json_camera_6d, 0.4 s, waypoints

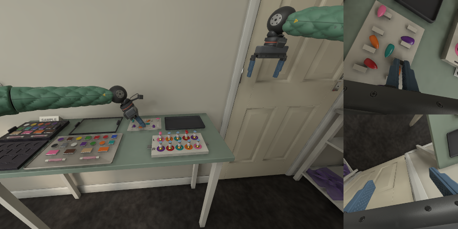R 430 -189 608, 0 87 49, -100 -3 6, 110. L -164 56 728, 50 75 43, 29 33 -90, 8. Camera 433, 0 -87 -49
{"right": {"position": [0.430, -0.189, 0.608], "rotation": [-0.067, 0.491, -0.869, -0.998, -0.033, 0.058], "gripper": 0.110}, "left": {"position": [-0.164, 0.056, 0.728], "rotation": [0.815, -0.577, 0.050, 0.285, 0.325, -0.902], "gripper": 0.008}}

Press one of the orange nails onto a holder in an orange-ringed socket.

{"right": {"position": [0.430, -0.189, 0.608], "rotation": [-0.066, 0.491, -0.869, -0.998, -0.033, 0.057], "gripper": 0.110}, "left": {"position": [-0.174, 0.040, 0.719], "rotation": [0.815, -0.578, 0.049, 0.285, 0.326, -0.901], "gripper": 0.024}}
